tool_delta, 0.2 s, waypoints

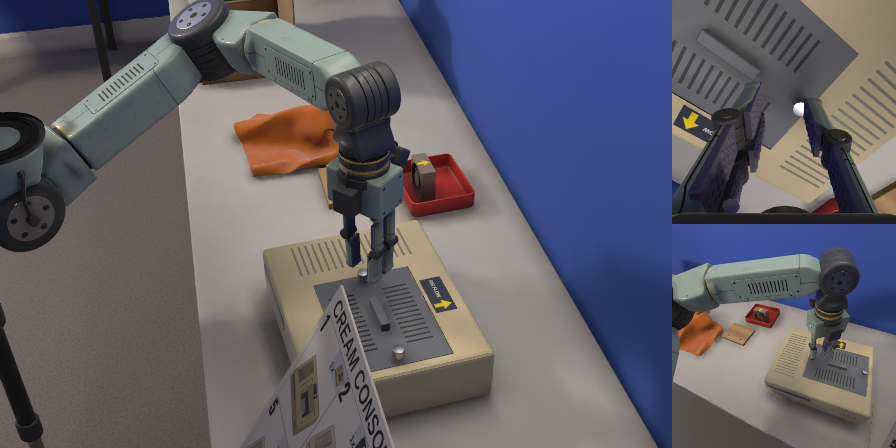R 9 791 979, 0 100 0, -79 0 62, 31. Camera 1706, -2 60 80, 100 4 0

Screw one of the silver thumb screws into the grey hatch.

R492510500500500444500
